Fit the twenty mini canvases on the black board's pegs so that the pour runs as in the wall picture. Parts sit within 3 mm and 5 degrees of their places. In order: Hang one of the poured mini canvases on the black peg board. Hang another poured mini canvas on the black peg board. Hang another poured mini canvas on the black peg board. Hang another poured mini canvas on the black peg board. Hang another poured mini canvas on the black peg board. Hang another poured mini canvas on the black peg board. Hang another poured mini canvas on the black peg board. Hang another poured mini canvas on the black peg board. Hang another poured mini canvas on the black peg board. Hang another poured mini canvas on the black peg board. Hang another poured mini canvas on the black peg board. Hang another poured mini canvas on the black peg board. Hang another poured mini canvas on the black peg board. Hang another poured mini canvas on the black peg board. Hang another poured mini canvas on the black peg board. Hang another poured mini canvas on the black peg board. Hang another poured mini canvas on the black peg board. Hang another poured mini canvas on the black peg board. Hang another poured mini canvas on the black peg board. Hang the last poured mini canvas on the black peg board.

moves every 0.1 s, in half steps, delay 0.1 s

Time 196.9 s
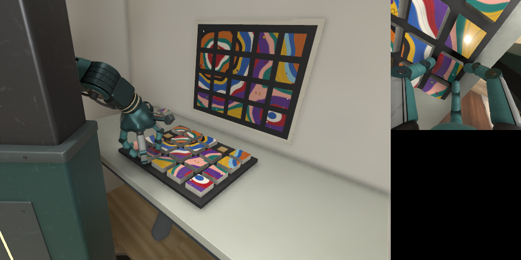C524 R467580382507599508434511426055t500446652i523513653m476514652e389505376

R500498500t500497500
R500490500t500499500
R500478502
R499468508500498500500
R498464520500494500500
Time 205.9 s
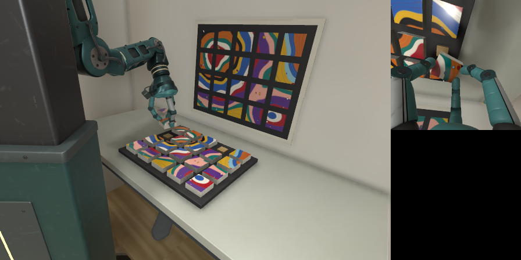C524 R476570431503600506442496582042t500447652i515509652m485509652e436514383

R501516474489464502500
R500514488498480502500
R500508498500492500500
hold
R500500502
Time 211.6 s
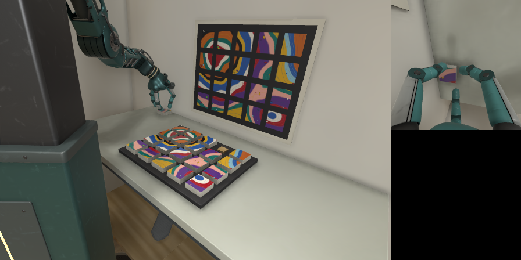C524 R466576485514598515406518470051t500473654i514508653m449529654e434505408

hold
hold
R503502505
R508506510
R514510515
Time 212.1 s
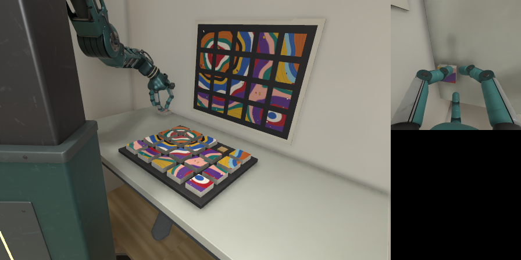C524 R467576485514598515406518470049t500484653i514508653m442534653e434505408

R513512517
R511516516
R508516512500498500500
R505518505
R502518502
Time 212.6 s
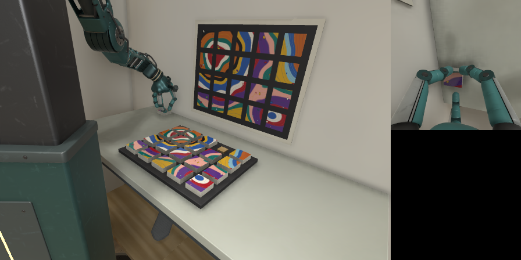C524 R470580489514598515406518470049t500484653i514508653m442534653e436501414

R500516500
R500510502
R500506500
hold
hold
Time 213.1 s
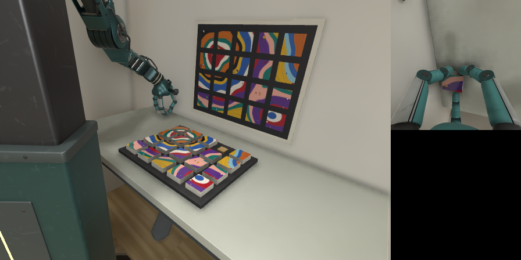C524 R470583490514598515406518469049t500484653i514508653m442534653e437499417

Rt500505500i495497500m507496500
Rm514492501
Rm514492501
Rm511493500
Rt500503499i498499499m513492499
Rt500504498i496498498
Rt500506498i495497498
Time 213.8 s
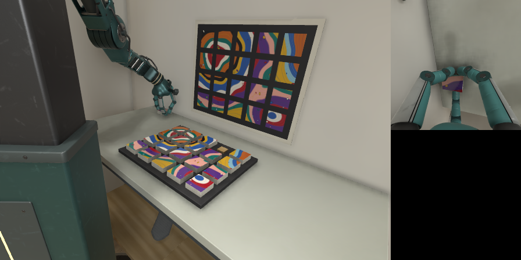C524 R470583489514598515406518469036t500489653i510506653m451528653e437500417

Rt500507497i494496498
Rt500507497i493496497
Rt500507497i493496497
hold
R500500500
R500498500
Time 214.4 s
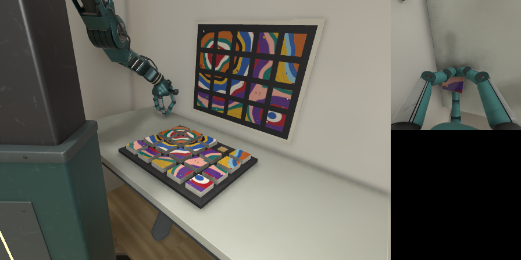C524 R470583489514598515406518469033t500491652i508504653m450529653e437500417

R500488500
R500478500
R500470498
R503462496
R508454477500502500500
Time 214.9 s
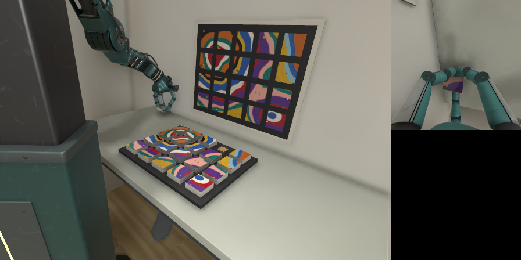C524 R470578489514598516406518469033t500491652i508504653m450529653e436501414

R516452454500504500500
R525466425500506500500
R533484406500506500500
R537498397500508500500
R536506399500508500500
